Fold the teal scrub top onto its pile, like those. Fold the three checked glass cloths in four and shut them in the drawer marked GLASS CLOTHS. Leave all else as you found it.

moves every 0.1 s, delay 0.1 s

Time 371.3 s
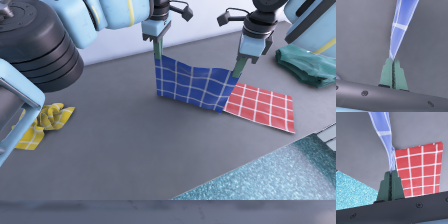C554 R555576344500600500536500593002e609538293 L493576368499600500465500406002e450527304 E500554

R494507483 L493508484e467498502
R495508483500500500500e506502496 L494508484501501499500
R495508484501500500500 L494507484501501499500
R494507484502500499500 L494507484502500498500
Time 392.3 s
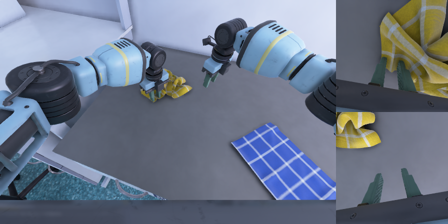C554 R547608371494600507574500567038e588551301 L488624365499600502577500564022e444551304 E500554

hold
hold
hold
L499503500499500500496
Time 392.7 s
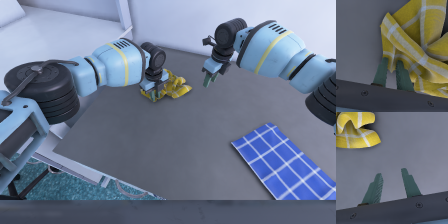C554 R547608371494600507574500567038e588551301 L488624365499600502577499564017e443551304 E500554

hold
L500504500
hold
L499504499500500501496
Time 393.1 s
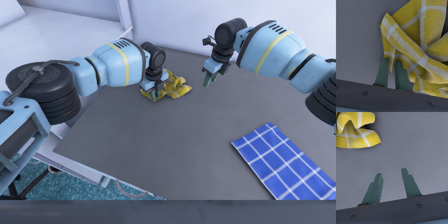C554 R547608371494600507574500567038e588551301 L488625365499600501577500564013e444551304 E500554

hold
hold
hold
L500504499500499500497
hold
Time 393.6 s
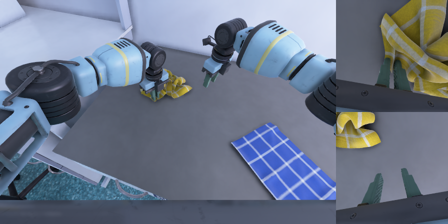C554 R547608371494600507574500567038e588551301 L488624365499600502577500563009e444551304 E500554

L499504500500500500504
hold
L499504499499500500495
hold
hold
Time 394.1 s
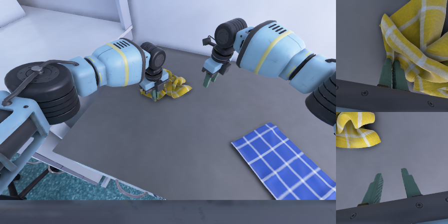C554 R547608371494600507574500567038e588551301 L488624365499600502577500564003e443551304 E500554

L500504499500500501500
hold
hold
hold
